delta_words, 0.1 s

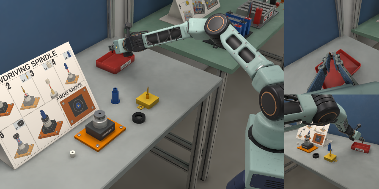R -106 887 1592, -42 51 75, 87 0 48, 13. Camera 977, 2 59 81, 100 -3 0

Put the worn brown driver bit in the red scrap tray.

R down 19 away 6 close 13
